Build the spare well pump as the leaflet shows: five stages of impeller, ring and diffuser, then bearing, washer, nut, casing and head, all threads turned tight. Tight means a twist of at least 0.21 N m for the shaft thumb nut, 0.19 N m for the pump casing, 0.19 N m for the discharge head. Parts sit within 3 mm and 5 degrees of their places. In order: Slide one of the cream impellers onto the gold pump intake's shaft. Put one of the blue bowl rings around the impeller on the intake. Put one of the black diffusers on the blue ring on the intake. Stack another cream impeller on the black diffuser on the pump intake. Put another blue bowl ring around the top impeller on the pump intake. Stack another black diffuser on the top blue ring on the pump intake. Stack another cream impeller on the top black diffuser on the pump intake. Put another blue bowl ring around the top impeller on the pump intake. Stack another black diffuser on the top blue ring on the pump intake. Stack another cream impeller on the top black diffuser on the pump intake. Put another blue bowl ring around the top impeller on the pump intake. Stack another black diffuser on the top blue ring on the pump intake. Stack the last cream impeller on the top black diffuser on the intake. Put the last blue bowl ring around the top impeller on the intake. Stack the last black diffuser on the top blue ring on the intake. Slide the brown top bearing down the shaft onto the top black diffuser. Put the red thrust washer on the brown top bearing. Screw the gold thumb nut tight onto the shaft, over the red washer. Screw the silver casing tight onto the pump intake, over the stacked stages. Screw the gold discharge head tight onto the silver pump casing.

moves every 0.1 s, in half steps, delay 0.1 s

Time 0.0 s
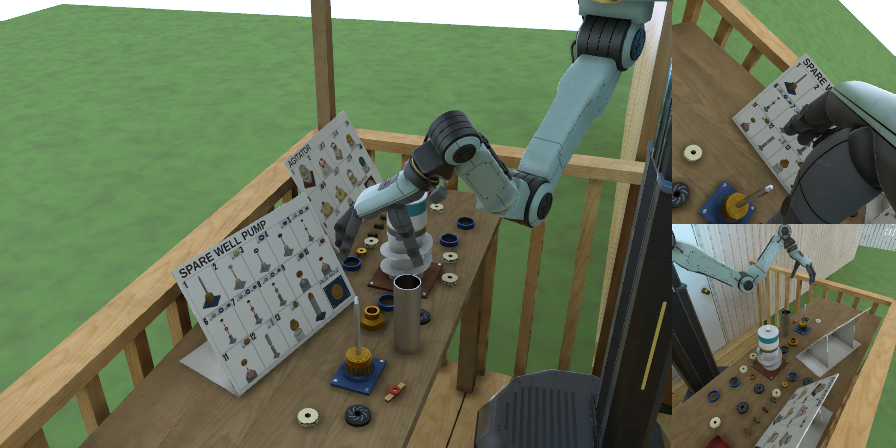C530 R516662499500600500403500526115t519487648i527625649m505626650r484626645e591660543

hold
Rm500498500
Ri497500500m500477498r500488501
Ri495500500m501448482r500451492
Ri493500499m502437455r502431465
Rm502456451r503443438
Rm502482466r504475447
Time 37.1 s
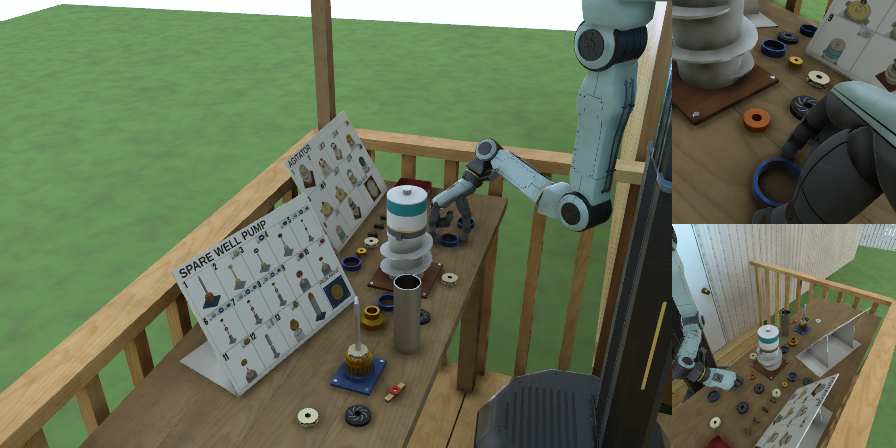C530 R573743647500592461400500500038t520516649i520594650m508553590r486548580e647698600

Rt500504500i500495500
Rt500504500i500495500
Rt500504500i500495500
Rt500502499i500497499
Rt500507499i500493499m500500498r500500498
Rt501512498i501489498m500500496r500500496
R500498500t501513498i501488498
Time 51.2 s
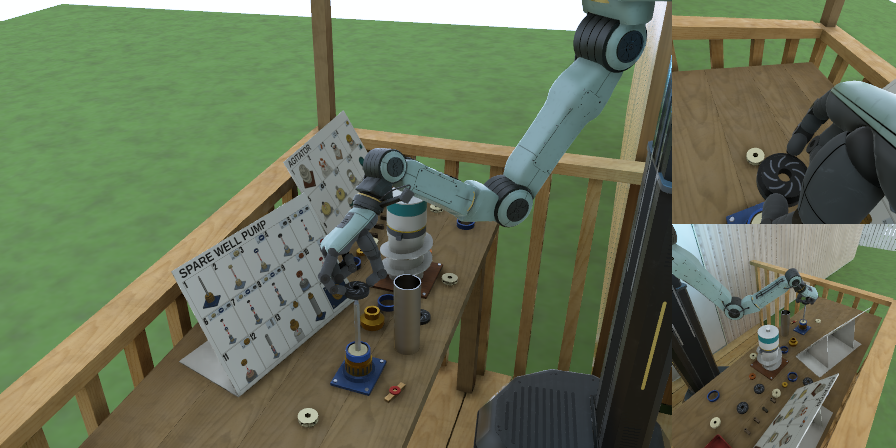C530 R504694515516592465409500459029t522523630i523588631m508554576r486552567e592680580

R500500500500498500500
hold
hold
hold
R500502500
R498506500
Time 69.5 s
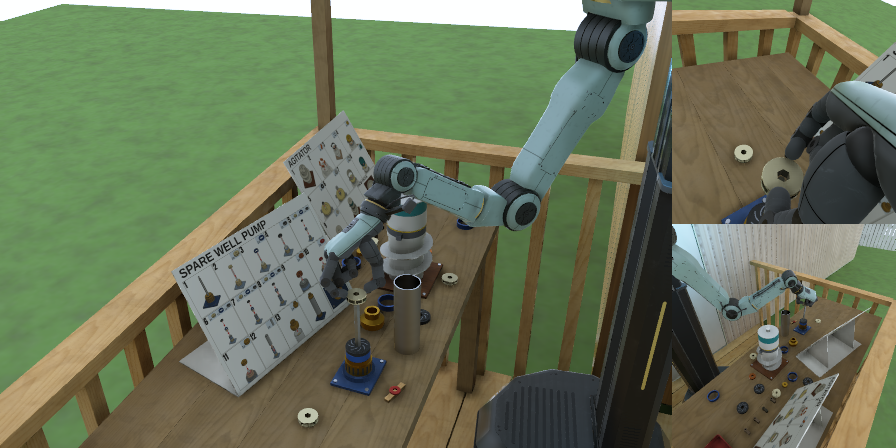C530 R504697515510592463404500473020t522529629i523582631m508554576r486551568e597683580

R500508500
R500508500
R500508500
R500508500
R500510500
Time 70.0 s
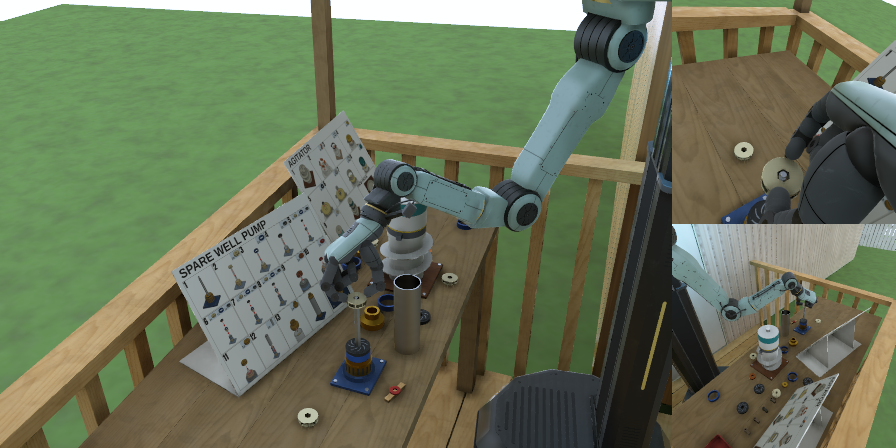C530 R504699515510592463404500473020t522529629i523582631m508554576r486551568e597683580

R502508500
hold
hold
R500514502
R500532502
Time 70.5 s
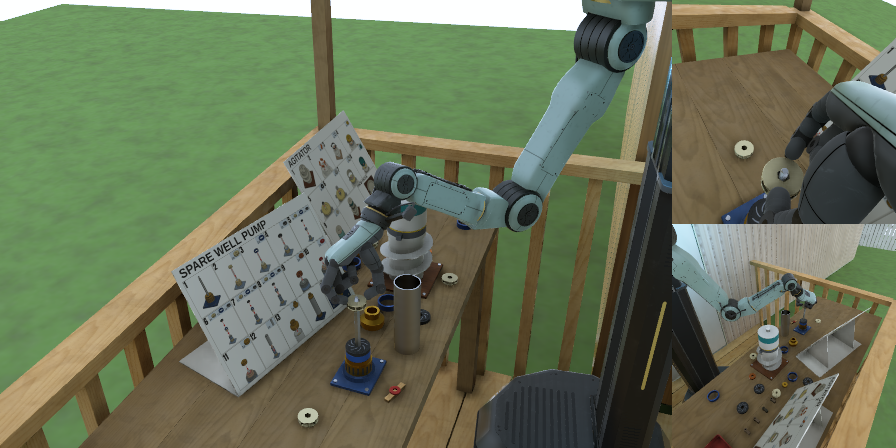C530 R504700515510592463404500473020t522529629i523582631m508554576r486551568e598684581

R500552502
R500566500
R500572500
R500572502
R500560502
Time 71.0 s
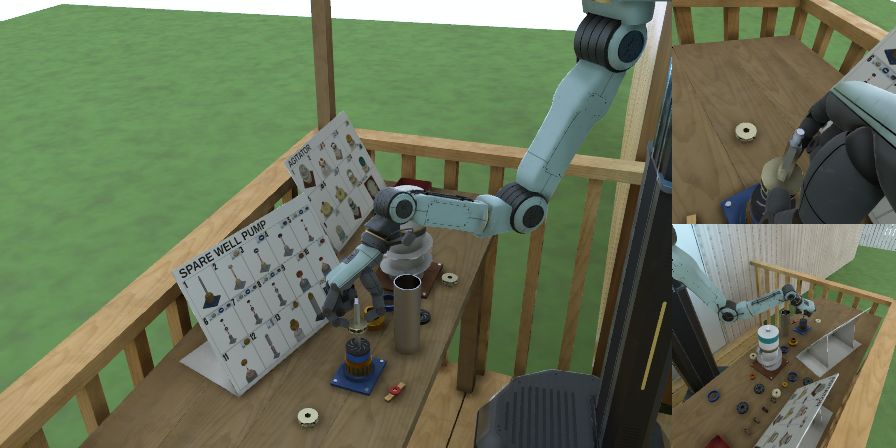C530 R504717515511592463404500473020t522529629i523582631m508554576r486551568e602686582

R500544500
R502530500
R502518500
R500508500
hold
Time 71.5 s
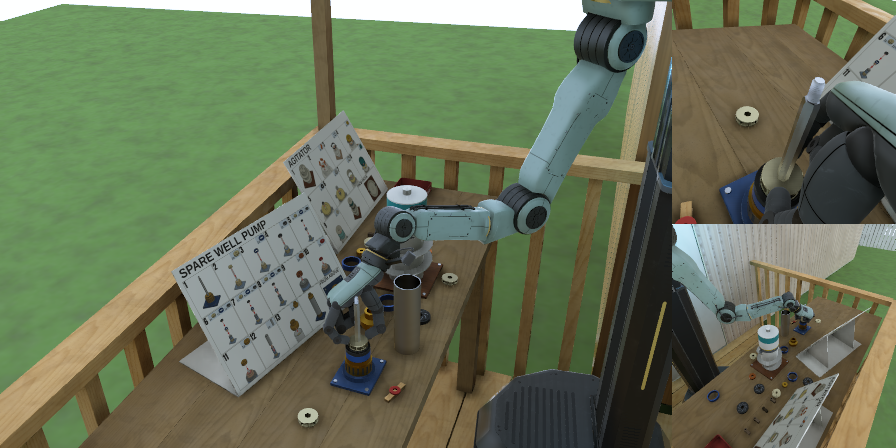C530 R504726515511592463404500473020t522529629i523582631m508554576r486551568e604687583

hold
Rt499506499i501493500r500501500
Rt501500508i499503511m500500502
Rt500486517i497522519m500499506r500499503
Rt497468518i496537516m500499510r500499506
Rt498463509i499532505m500499511r500500508
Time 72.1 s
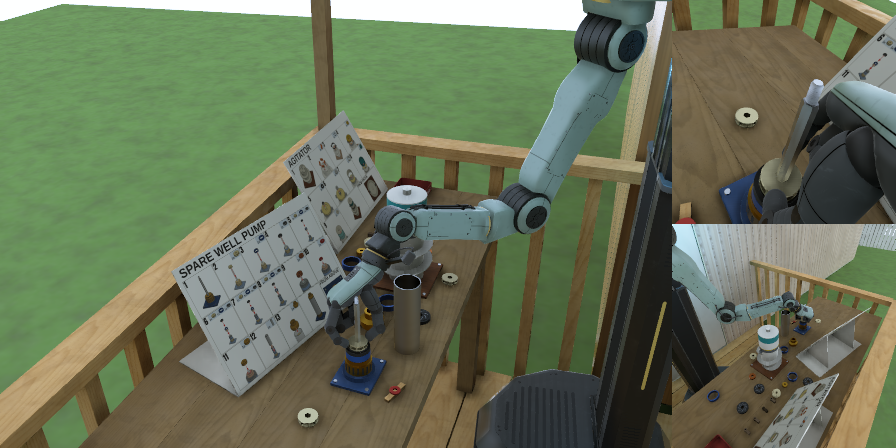C530 R504726515510592463404500473027t523526639i521589644m508553578r486551568e604687583

Rm500500507r500499507
Rt500489499i501507498m500500504r500499506
Rr500498504
Rt499497500
hold
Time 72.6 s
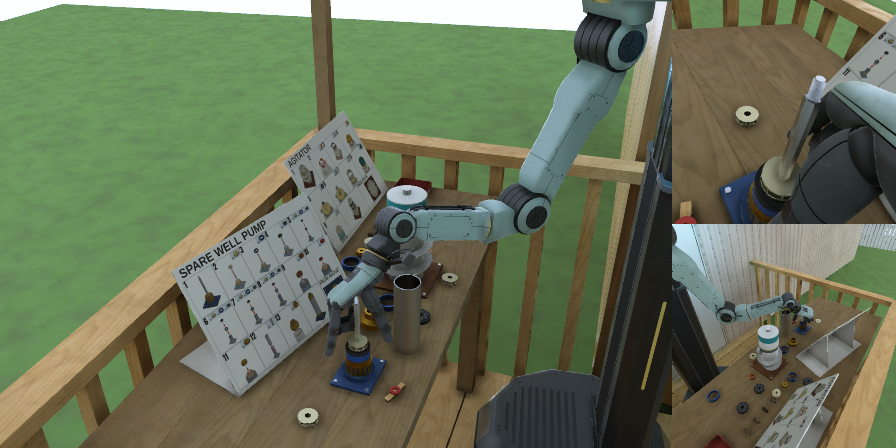C530 R504726515510592463404500473079t520489648i520622649m508552590r486549579e604687583

R500494500t500507501i500496501
R500476502t500512501i500493501
R500450502t500513501i500491501
R500422500i499493499
R500404500t500505499
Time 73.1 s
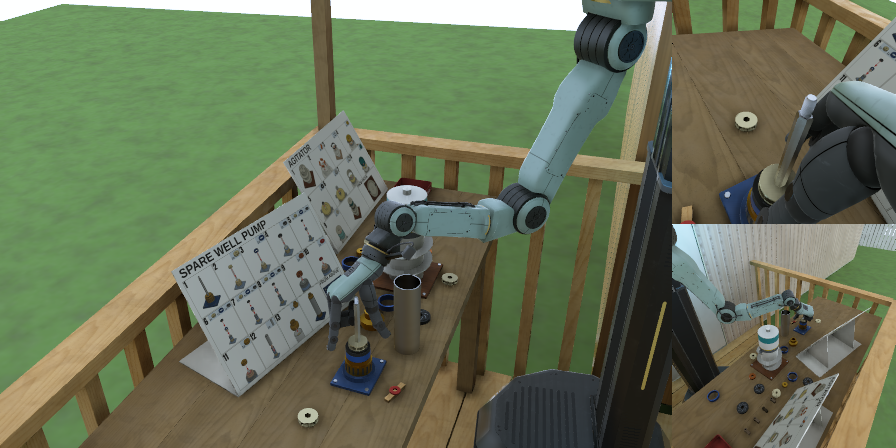C530 R504721515510592463404500473065t519498650i520612652m508552590r486548580e603687583

R500396500t500503499i500499498
R500396504t500506499i500497499
R497398512t500509500i500493500
R499414534t500509500i500490500
R497448570t500504500i500496500
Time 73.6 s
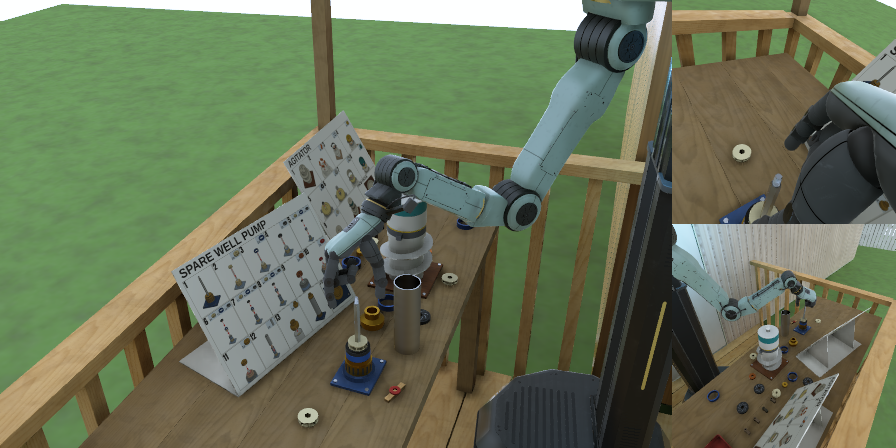C530 R504694516510592463404499473052t520508649i519605650m508552590r486548580e596683580

R498484596t500502500i500496500
R497504606t500498500i500499500
R497514608t500503500i501495500m500500499r500500499
R497512608t500501500i500499500m500501500r501500500
R499508606t500503500i500497500r500500499
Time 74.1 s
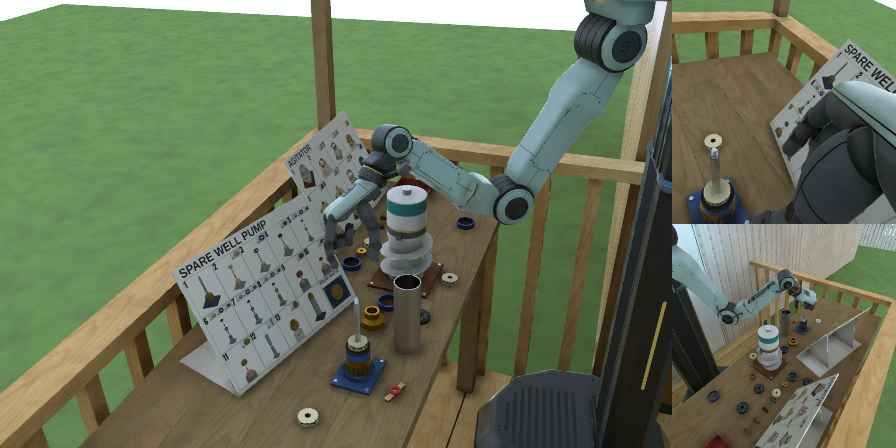C530 R503688541510592463404499473044t520512649i520598650m508552590r486548580e596684591

R499504606t500501500i500501500r500500501
R501500606
R501498606500502498500i500501500m500499500
R501502606
R499508606r500500499
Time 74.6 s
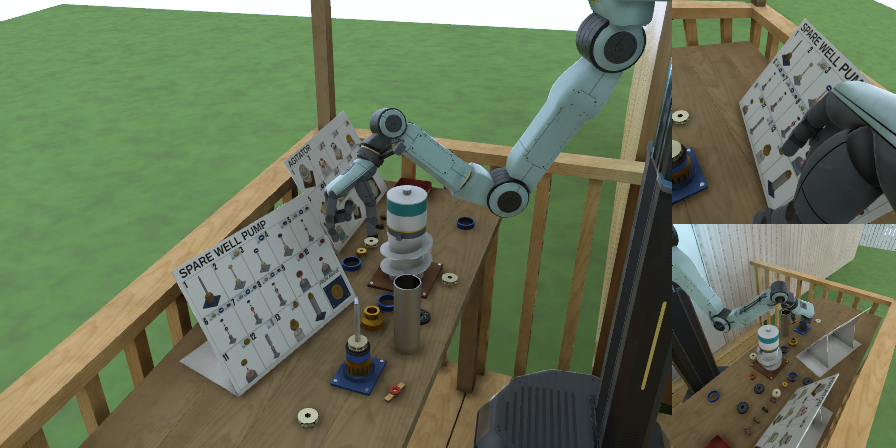C530 R504689570510592462404500474042t520515649i520598650m508553590r487548580e597686603

R498516604
R498524602
R498532600
R496540598
R496552590
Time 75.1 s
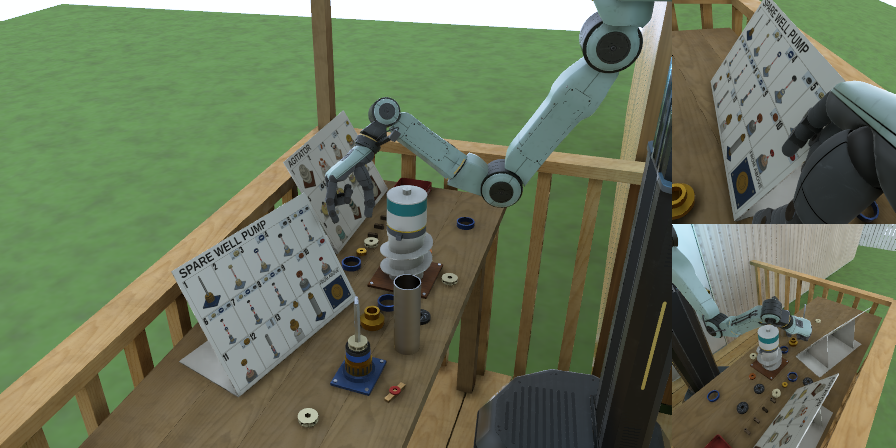C530 R503694599510592462403500474041t520515649i520598650m508552590r487548579e598685614

R497568578
R497582564
R498592546
R499598530502502502500
R499602518
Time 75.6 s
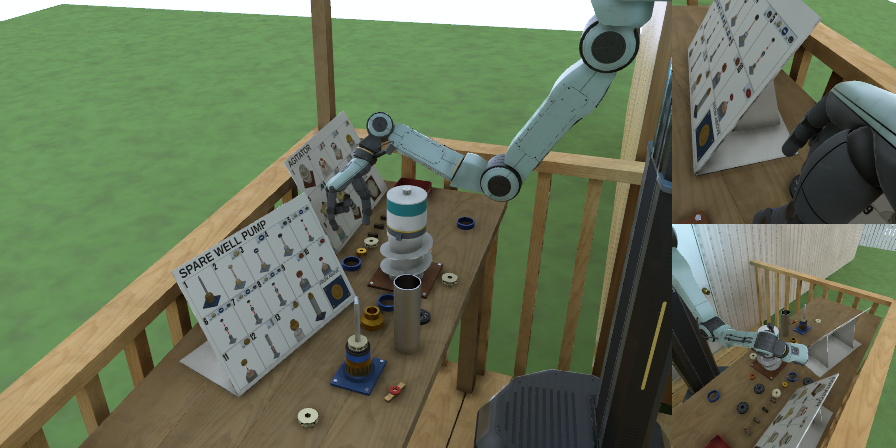C530 R502714619511592462404500474041t520515649i520598650m508552590r487548579e601686621

R500592510
R500568504
R500542500
R500520498
hold
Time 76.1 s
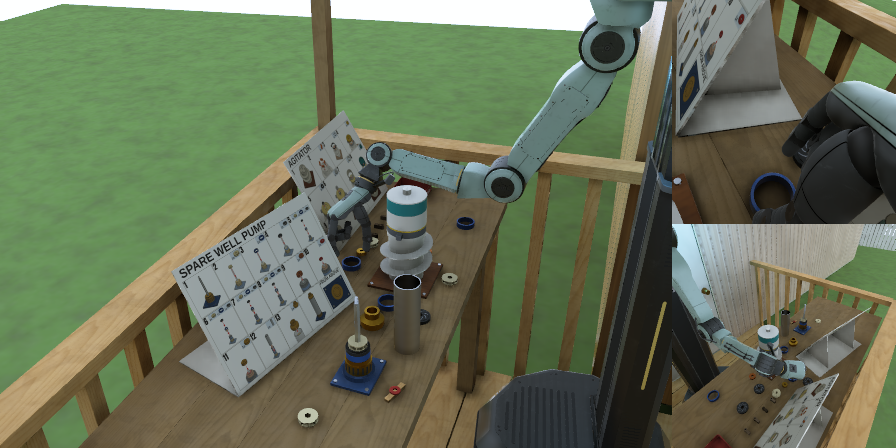C530 R502735622510592462403500474041t520515649i520598650m508552590r487548579e603687621

hold
hold
R500508500
R500518500
R500526500
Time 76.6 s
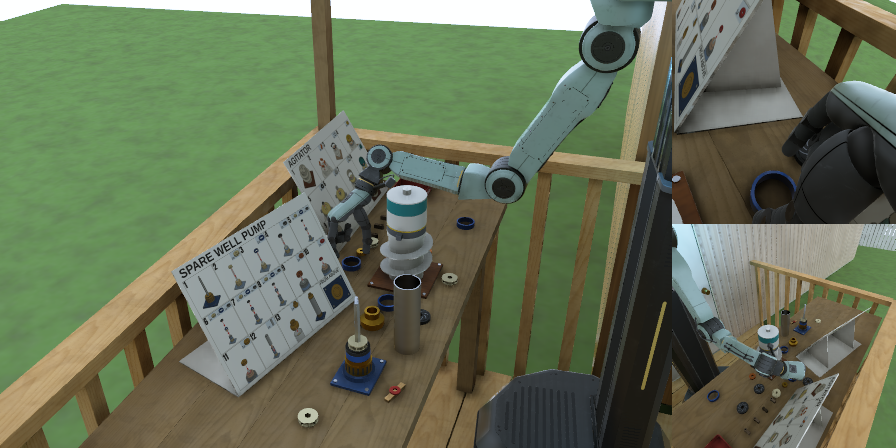C530 R502737621510592462403500474041t520515649i520598650m508552590r487548579e603687621

R500528500
R500524500
R500516500
hold
R500502500
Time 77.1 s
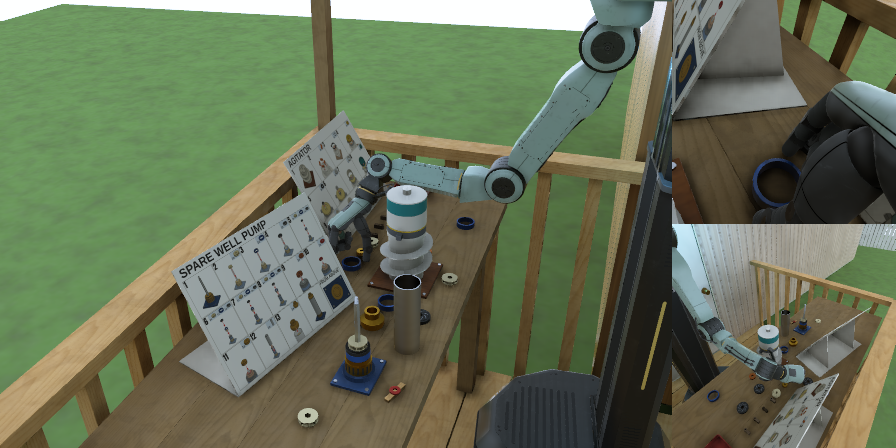C530 R502743621510592462403500474041t520515649i520598650m508552590r487548579e603687621

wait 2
Rt500501500i500499500
Rt500504500i500495500
hold
Rt500504500i500495500
Rt500504500i500495500
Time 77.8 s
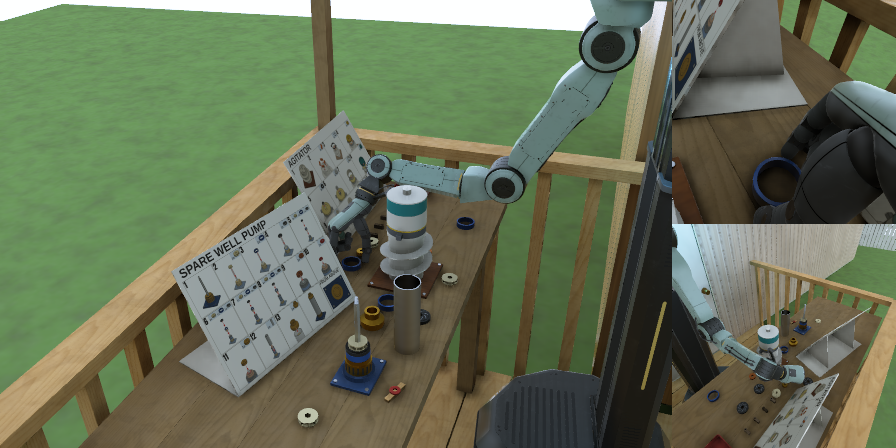C530 R502743621510592462403500474036t520518649i520593650m508552590r487548579e603687621

Rt500504500i500495500
Rt500504500i500494500
Rt500502499i500497499
Rt501507499i501493499m500500498r500500498
Rt501512498i501489498m500499496r500500496
R500498500t501513498i502488498
R500488498t500514498i501487498m500500496r500500496
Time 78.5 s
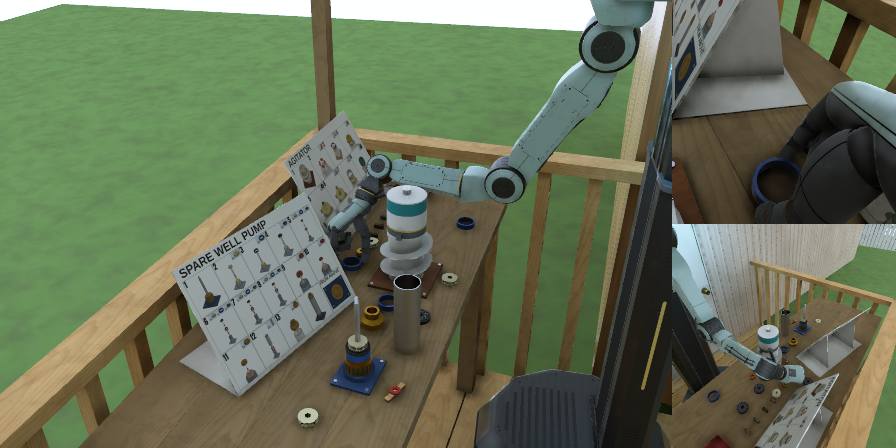C530 R502743621510592462403500474030t520521649i520588650m508552588r487548577e603687621

R500474498m500500496r500500497
R502450498m500500496r500500497
R500424496t501513498m500500496r500501497
R500406490
R501398482m500500496r500501497
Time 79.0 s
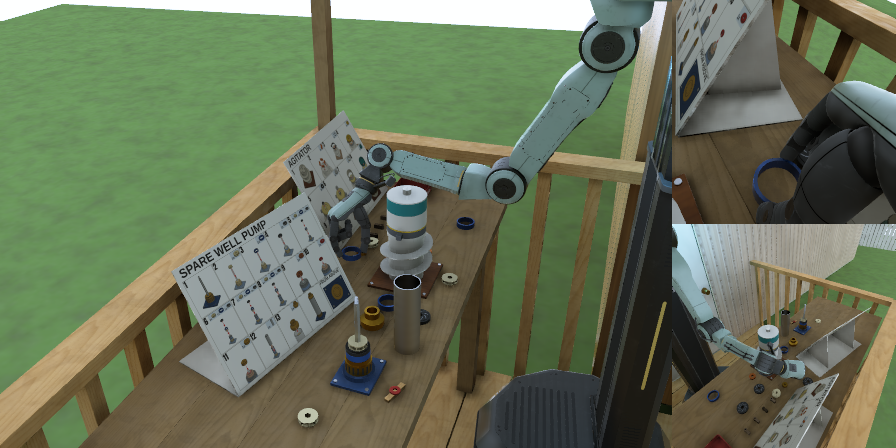C530 R502732621509592463403499475029t519522648i519588650m508551581r487549572e604687620

R501398468
R500404454m500501498r500501498
R501420434
R502436416m500502499r500502499
R504454404
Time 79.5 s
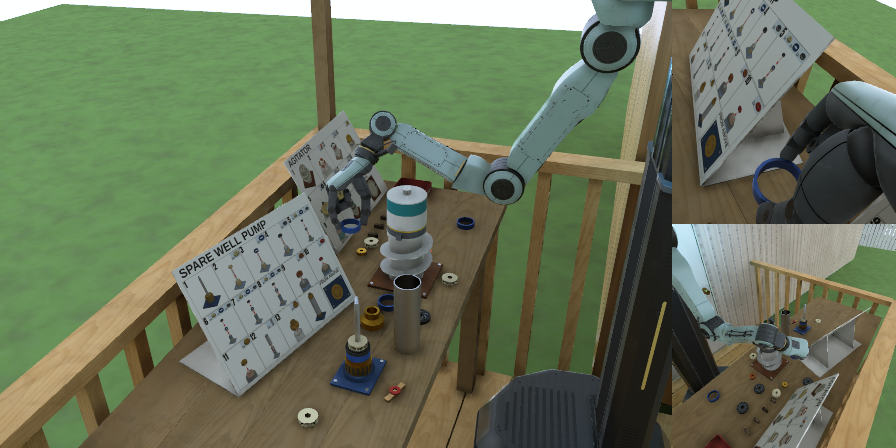C530 R502707610509592463403499475030t519522648i519588650m508552577r487550569e601687618

R504466398
R503472394
R501474394
R501474394
R500472396
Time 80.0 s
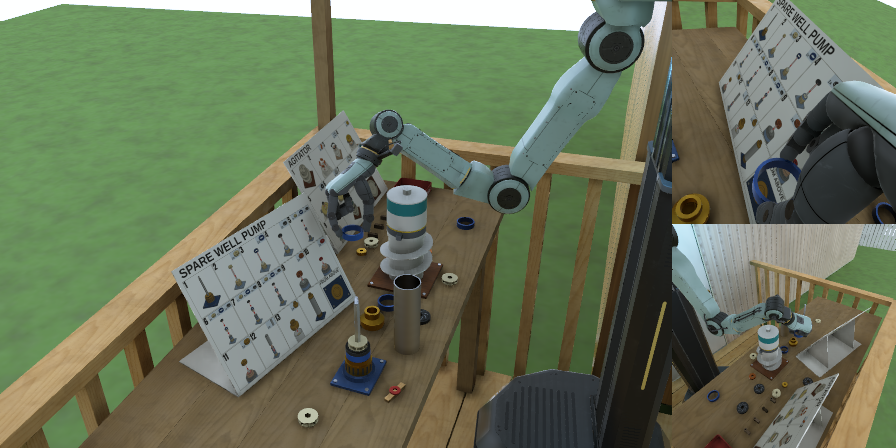C530 R503697582510592463403500475030t519522648i519588650m508554576r487552568e600687607

R500472396
R500472396
R500472396
R500472396
R502474396
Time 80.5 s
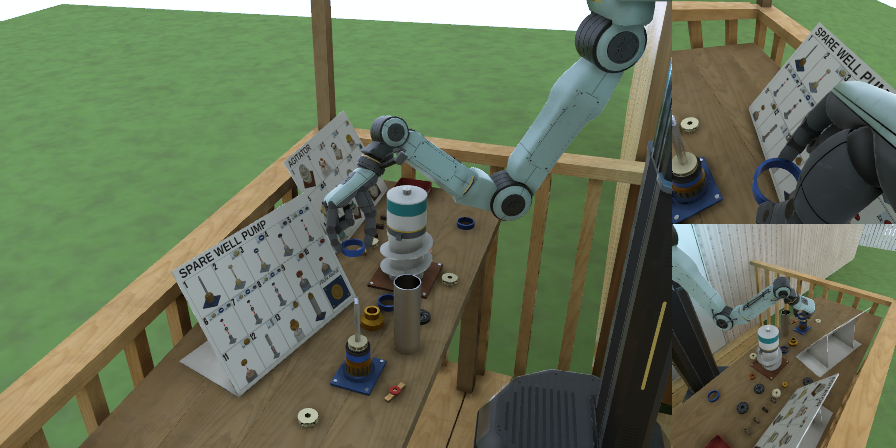C530 R503688551510592463403500475030t519522648i519588650m508554576r487552568e596685593

R502472396
R502476396
R500486398
R502518412
R503552432
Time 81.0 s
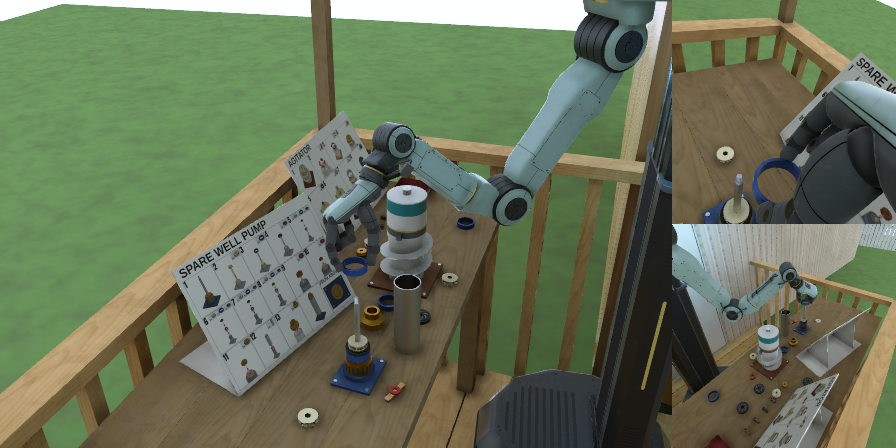C530 R504683525510592463403500474030t519522648i519588650m508554576r487552568e592681582

R502584464
R500602490498500500500
R500608502
R502602504
R502580504
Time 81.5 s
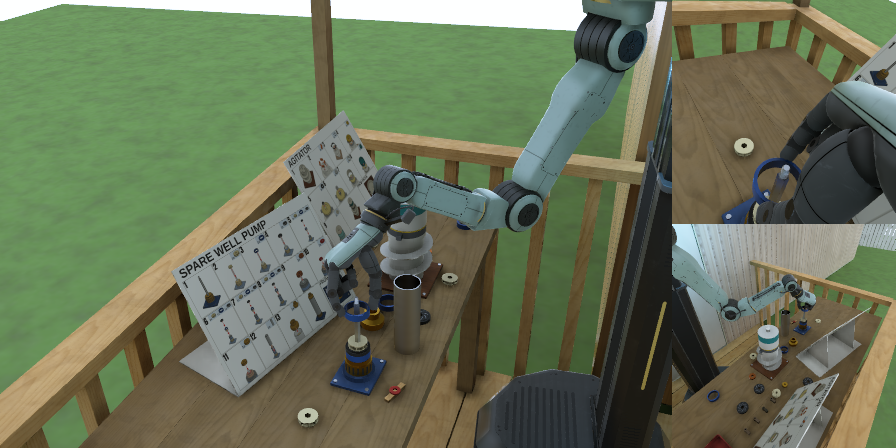C530 R504705515511592463403501474030t519522648i519588650m508554576r487552568e599684581

R500554504
R500528504
hold
hold
hold
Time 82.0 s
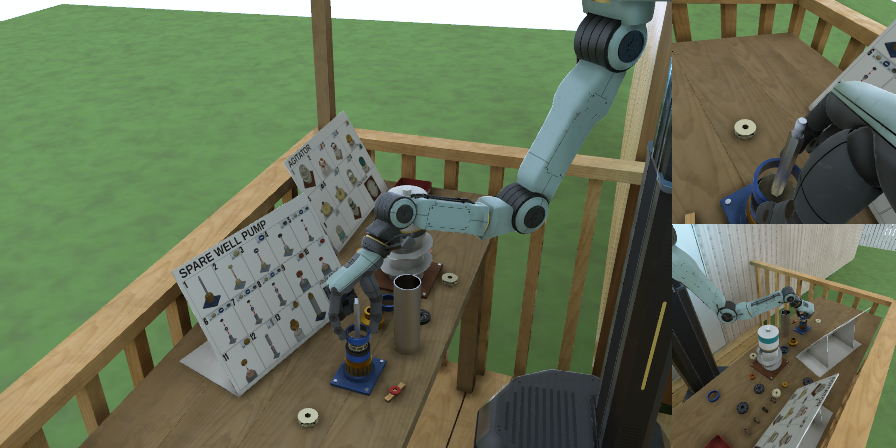C530 R504717515510592462403500474030t519522648i519588650m508554576r487552568e603687583

R500510500
R500520500
R500524500
R500520500
R500516500
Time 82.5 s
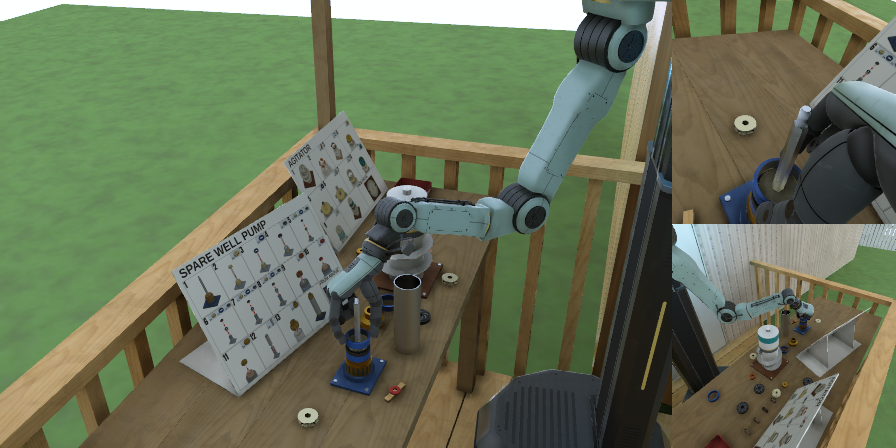C530 R504721515510592462403500474030t519522648i519588650m508554576r487552568e603687583

R500512500
R500506502
hold
hold
hold
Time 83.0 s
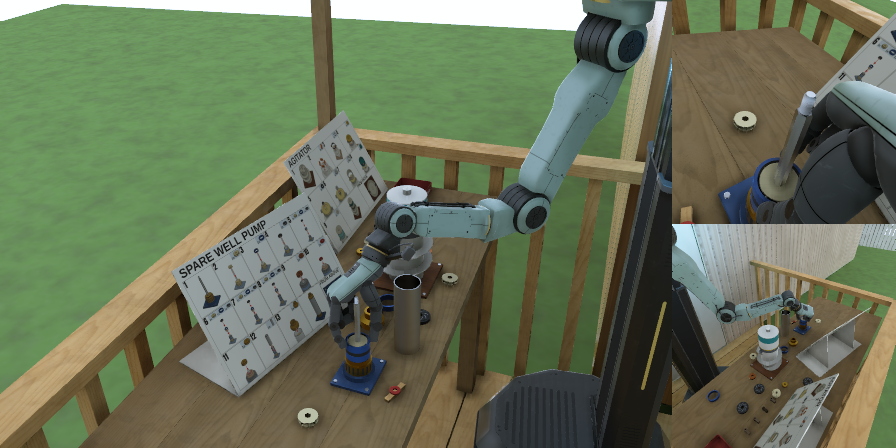C530 R504723515510592462403500474030t519522648i519588650m508554576r487552568e604687583

Rt501512499i502489499r500500499
Rt500502501i501501501m500500501r500499500
Rt500490502i500516502m500499506r500498503
Rt500474501i500532499m500501508r500497507
R500502498t500468498i500528498m500500507r500497508
Rm500500507r500498508
Rt500490497i500507498m500499505r500500506
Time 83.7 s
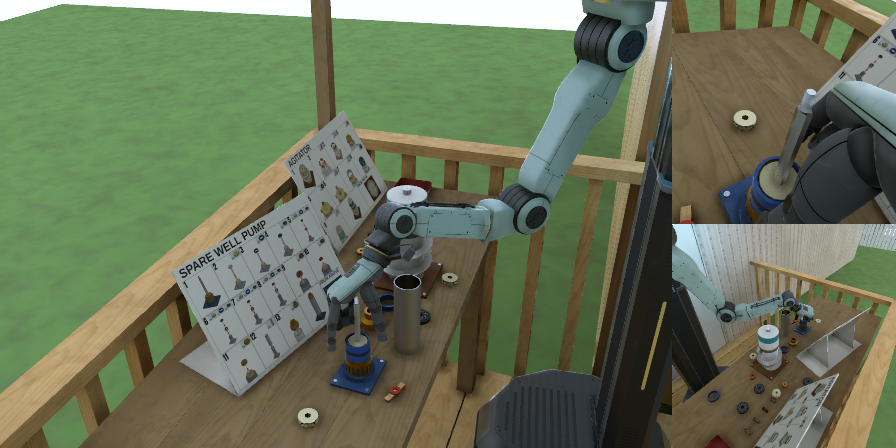C530 R504724515510592462403500474069t519497650i520618650m508554584r487548574e604687583

Rm500499504
hold
Rt500501501i500498501
R500486500t500508501i500492501
R500466502t500512501i500488501
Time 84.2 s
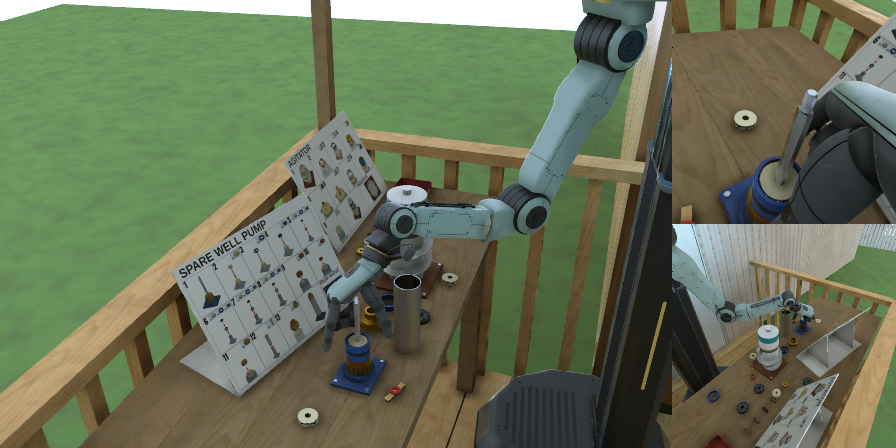C530 R504724515510592462403500474082t519488647i520624649m508552590r487548580e604687583

R498440502t500513501i500490500
R498416500t500511500i500494499
R500400500t500511500i500494499
R500394500t500509498i500492500
R502394506500500500500t500510491i500490495
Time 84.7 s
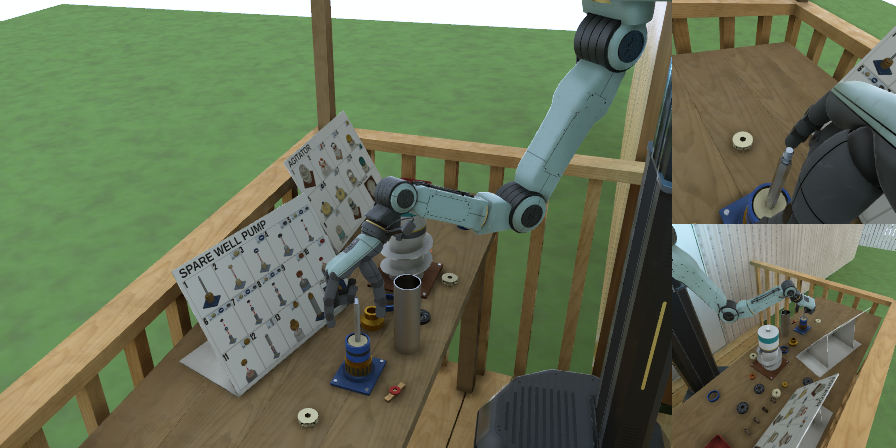C530 R504706516510592462403500475055t519506649i520608650m508552590r487548580e600685582

R505396518500504498500t501510485i500490489
R512410543500508498500t500502495i500495492
R521428571500512498500t501501496i501497492
R526446589500516498500t501503496i500500501
R528460597502520498500t500503494i501498495
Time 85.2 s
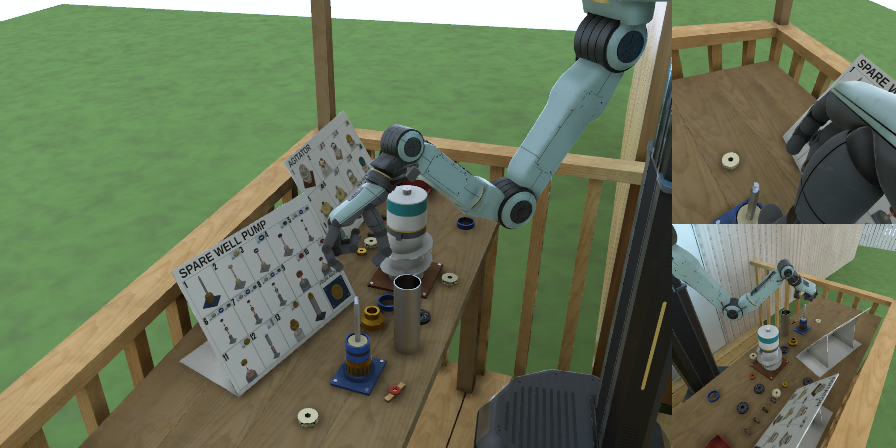C530 R507679527506592461402500483036t521518638i520594638m508552590r487548580e595683583

R530472599502520498500t500501497
R530478601500518498500
R530484603500518498500i500500499
R530486603500520498500
R530490603500520498500
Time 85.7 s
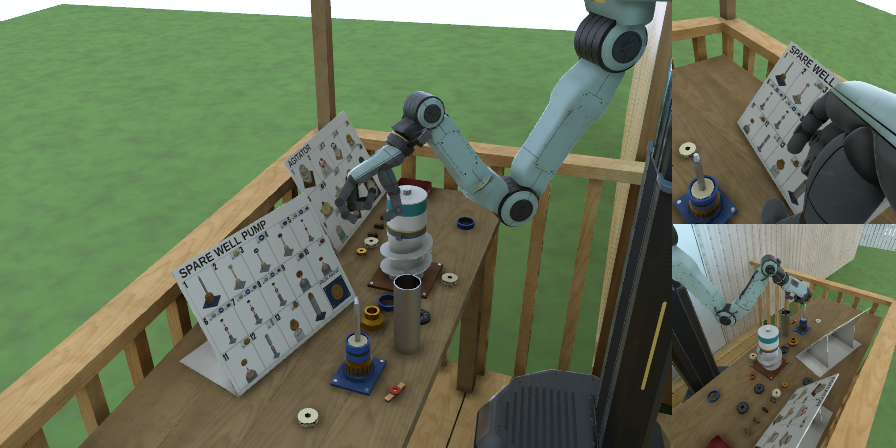C530 R514672552500592460400500500033t521520633i521593635m508552590r487548580e599686591

R530492605500518498500
R530494605500518498500
R528498605500518500500
R528502605500516500500
R528504605500516500500
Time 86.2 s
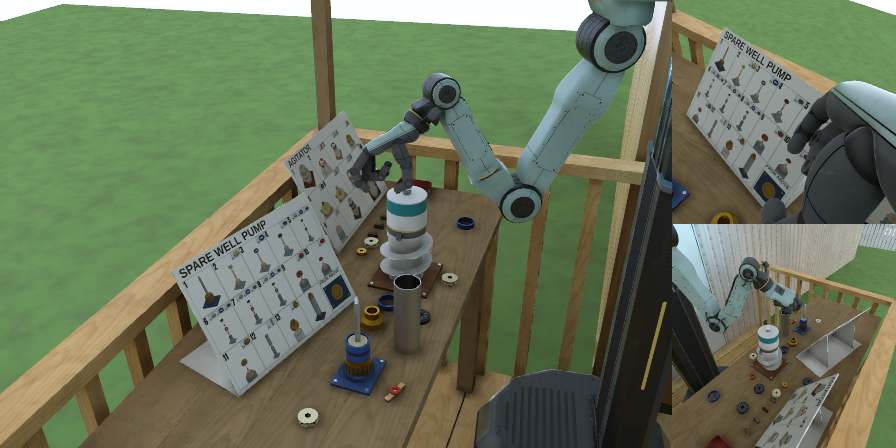C530 R522670580492591460402499518033t521520633i521593634m508552590r487548580e606690602

R528506605500518500500
R528512605500518500500
R528516603500518500500
R530518603500518500500
R530522601500518500500
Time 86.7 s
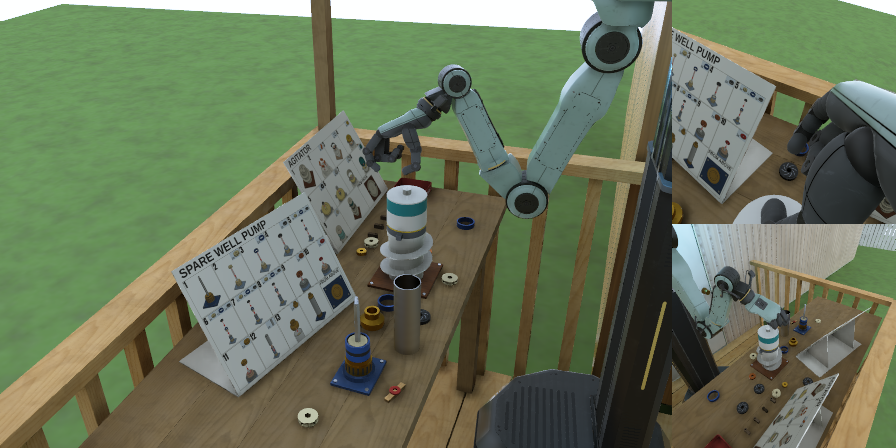C530 R529672609485591460406499534033t521520633i521593634m508552590r487548580e615693611

R530526599502518498500
R530530599502520498500
R530532597502520498500
R532536595502520498500
R532540593504520498500
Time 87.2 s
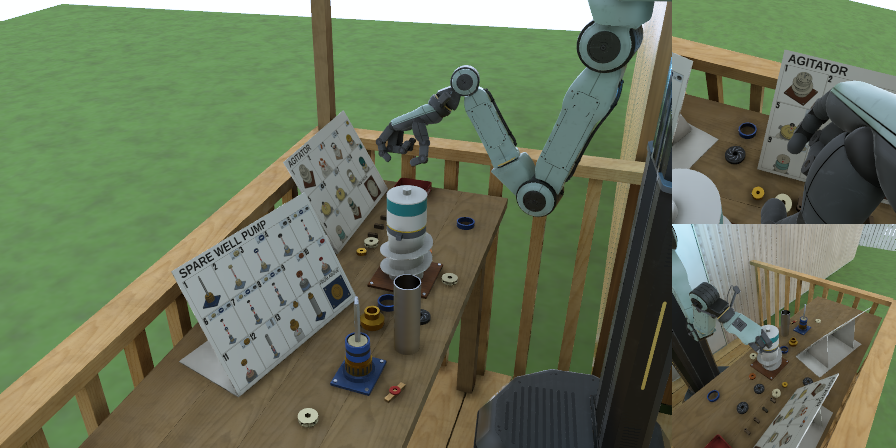C530 R537679637479591463413500550033t521520633i521593634m508552590r487548580e624695616

R530548589504520498500
R528556585504518498500
R527570577502516498500
R523580567502514498500
R518590555502514498500
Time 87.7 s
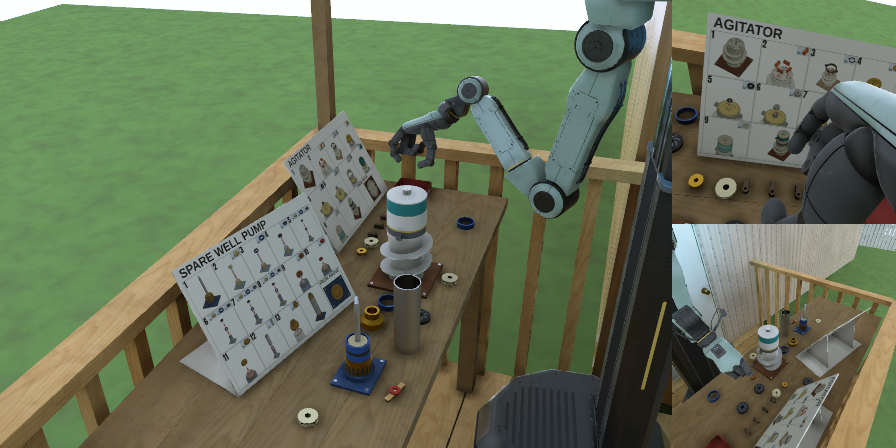C530 R545693661474591468423500563033t521520633i521593634m508552590r487548580e633697615

R514596545504512498500
R513602535504508498500
R509606526502506500500
R505606518502506500500
R504604510
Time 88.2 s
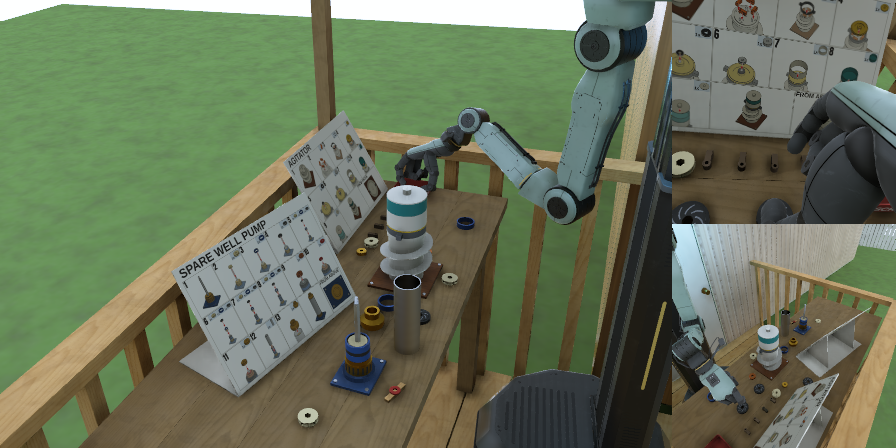C530 R549720673473592471428501570033t521520633i521593634m508552590r487548580e641698609

R502588504
R502564500
R500538498
hold
hold
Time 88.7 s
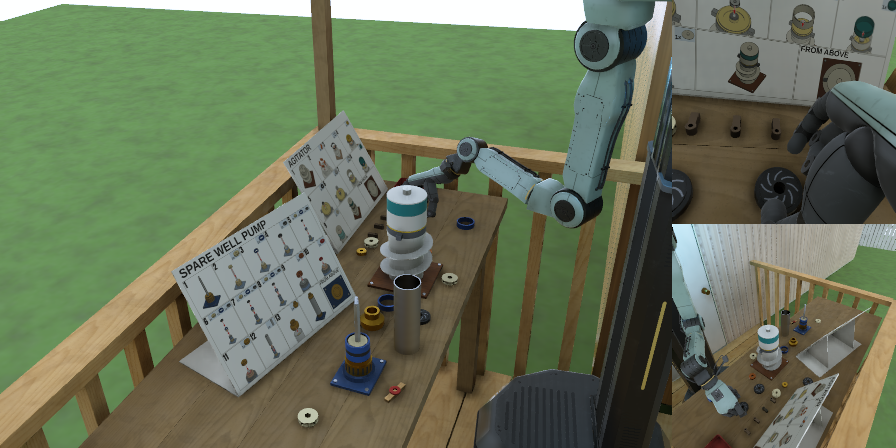C530 R550740674472592472429500571033t521520633i521593634m508552590r487548580e644698605

R500502500
R500510500
R498518500
R498524500
R500526500
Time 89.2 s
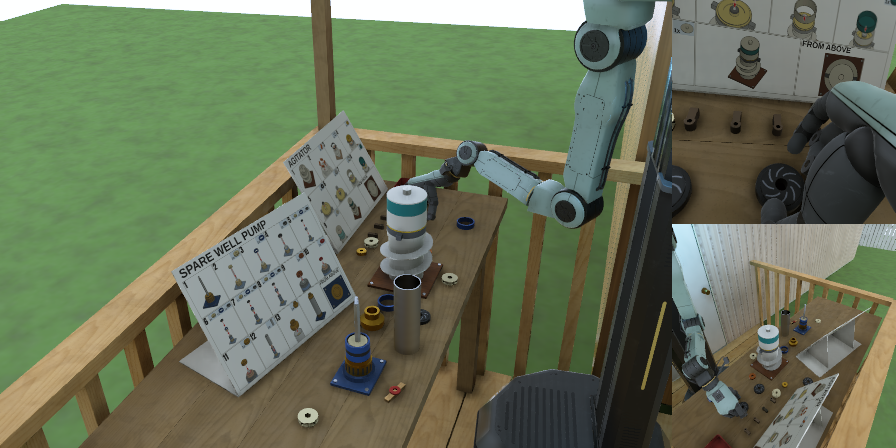C530 R549742674472592473430500571033t521520633i521593634m508552590r487548580e644698605

R500524500
R500516500
hold
hold
R500500500
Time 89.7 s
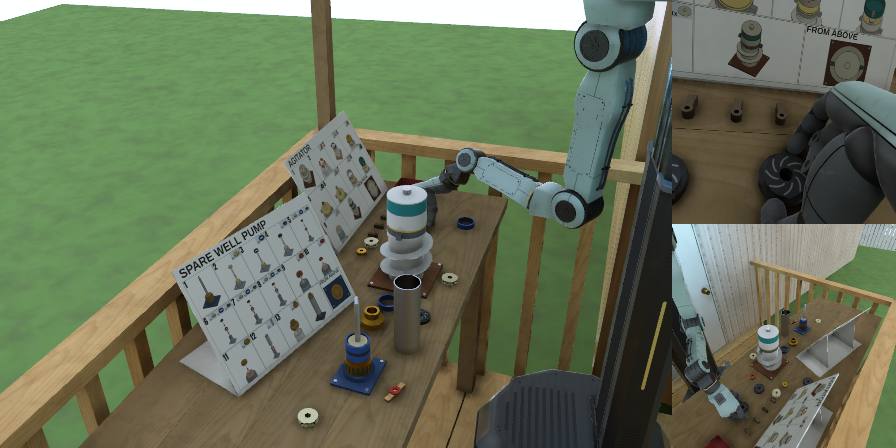C530 R549747674472592473430500571033t521520633i521592634m508552590r487548580e644698605

hold
Rt500502497i500498497
Rt501505496i501495496
R502502500t501505496i501495497
Ri501496499
R502504500t499497502i500499499
Rt499500502i500496499m500500499r500500499
Rt500504501i501494498m500499496r500500496
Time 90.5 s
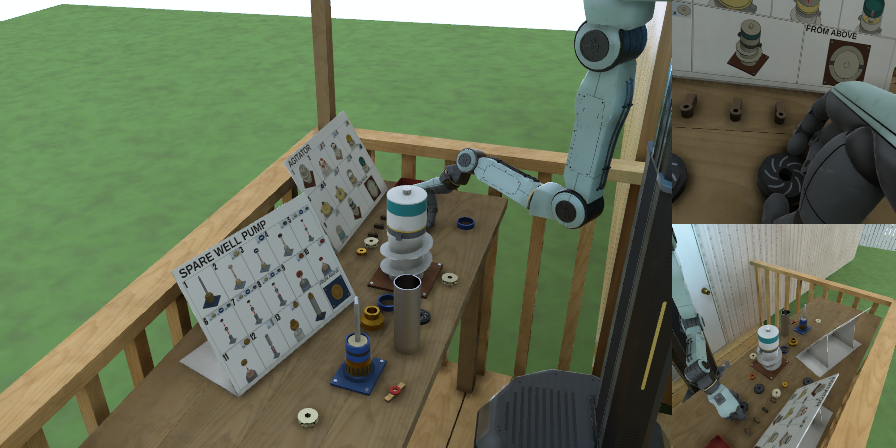C530 R550748674472592473430500571029t522523630i522588630m508552590r487548580e644698605

Rt500504500i500497499
R500500498t500504499i500496499m500500496r500500496
R498490498m500500497r500501497
R498472498m500501497
R498442498
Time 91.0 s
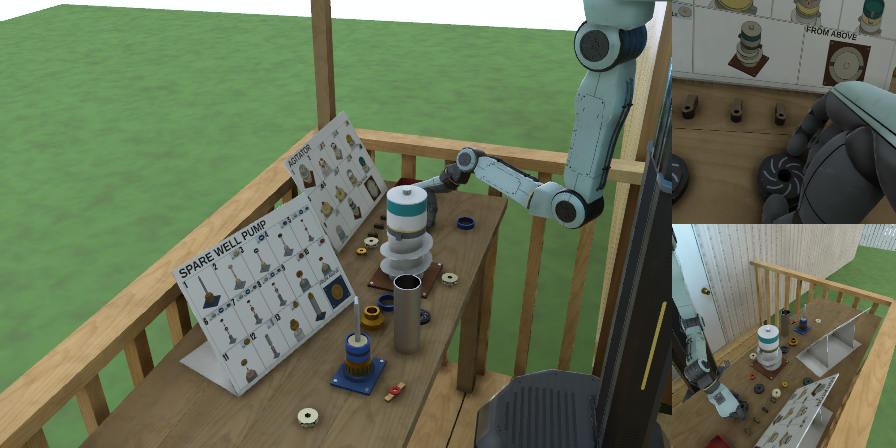C530 R550746674472592473430500571028t521523631i522587630m508552584r487549574e644698605

R498418496t501505498i501495499m500501498r500501498
R496402492500498500500m500501497r500501497
R493398486500496500500
R489396480498494500500t500507498i501493498m500500497r500501498
R487398469498492500500
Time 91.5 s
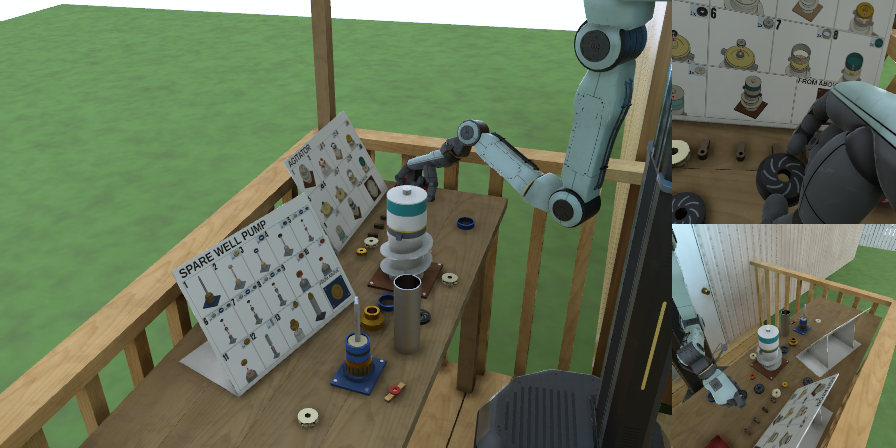C530 R549722672472592473429499570028t522523630i522587631m508553580r487550571e642698606

R484402459498490500500t500508498m500500497r500501498
R478408451498488500500
R473416439498484498500
R469424429500482498500m500501499r500500498
R465436422500480500500
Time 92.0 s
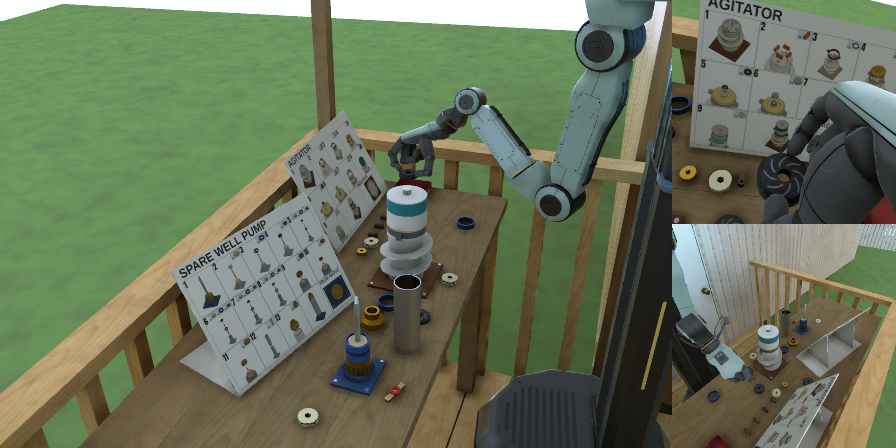C530 R543697658476592470422500562028t522523630i522587631m508553577r487552569e635697612

R464446414498480500500
R464452410498480500500
R464456406498478500500
R466460404498478502500
R466464404498480502500
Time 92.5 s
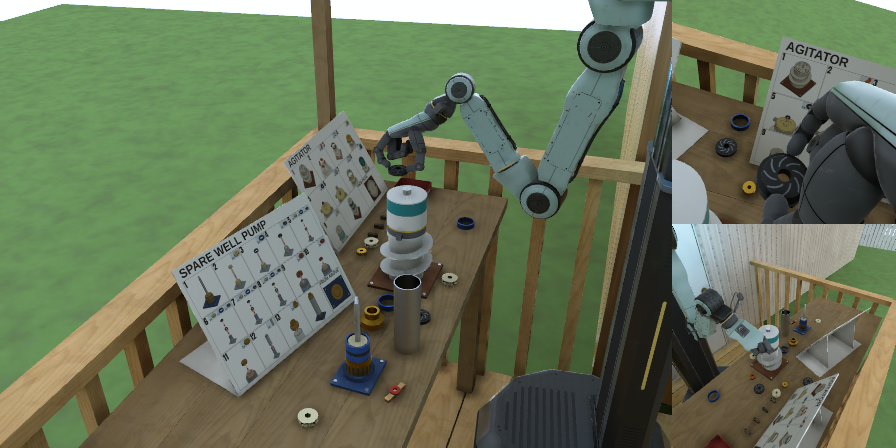C530 R534684634482593467412500547029t522523630i522587631m508554576r487551567e625695614

R468468403498480500500
R470468401498480500500
R474472399498482500500
R476476397498482500500
R478480397498482502500
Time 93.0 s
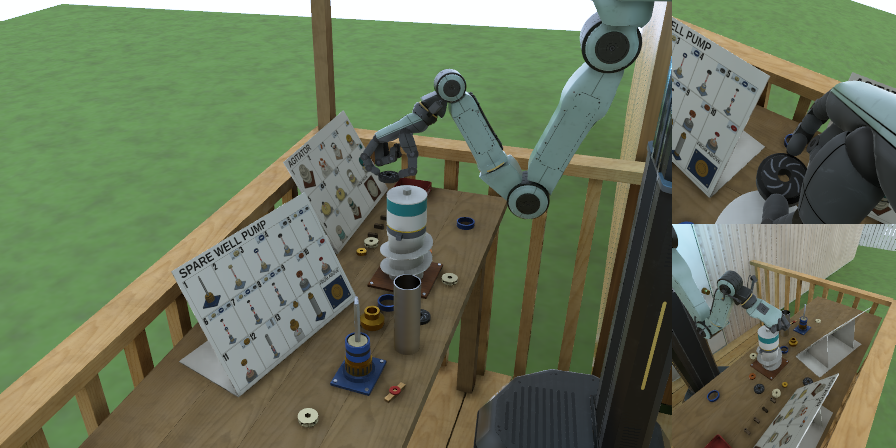C530 R527676607488593464405500531029t522523630i522587631m508554576r487551567e615693611

R480484397498482502500
R480488395498482500500
R478490395498484500500
R478496395498484500500
R476498395498482500500
